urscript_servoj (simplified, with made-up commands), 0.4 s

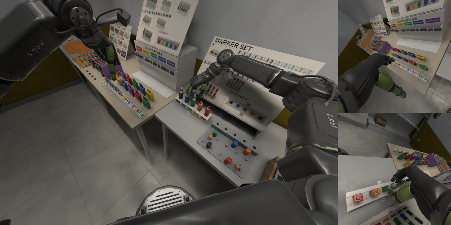R joints 88 53 -88 76 121 -70 -61, 533 -261 112, 0 0 -100, 20 98 0, 27, tips 15 25 124, 24 68 125, 6 68 125, -10 40 66, -21 40 59. L joints 99 27 -69 90 -115 97 -123, 555 98 300, 0 0 -100, -100 0 0, 96, tips 15 12 123, 21 -106 124, 4 -106 125, -13 -107 122, -28 -104 102. Torso joints 378. Base. Camera 99 -19 523, 64 -14 -75, -21 -98 0
right: servoj([1.5406, 0.9268, -1.5426, 1.3302, 2.1047, -1.2194, -1.0705])
right: rq_move(182)
right: set_thumb([0.015, 0.025, 0.124])
right: set_index([0.024, 0.068, 0.125])
right: set_middle([0.006, 0.068, 0.125])
right: set_ring([-0.010, 0.040, 0.066])
right: set_little([-0.021, 0.040, 0.059])
left: servoj([1.7318, 0.4790, -1.2011, 1.5791, -2.0005, 1.6944, -2.1493])
left: rq_move(0)
left: set_thumb([0.015, 0.012, 0.123])
left: set_index([0.021, -0.106, 0.124])
left: set_middle([0.004, -0.106, 0.125])
left: set_ring([-0.013, -0.107, 0.122])
left: set_little([-0.028, -0.104, 0.102])
set_torso([0.378])
set_base([0.000, 0.000, 0.0000])

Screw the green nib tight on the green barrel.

right: servoj([1.5234, 0.6478, -1.4825, 0.8954, 2.1330, -1.7465, -1.7735])
right: rq_move(206)
right: set_thumb([0.015, 0.030, 0.124])
right: set_index([0.024, 0.064, 0.125])
right: set_middle([0.007, 0.064, 0.125])
left: servoj([1.7332, 0.4786, -1.2005, 1.5822, -1.9997, 1.6969, -2.1466])
set_base([0.000, 0.000, -0.0003])
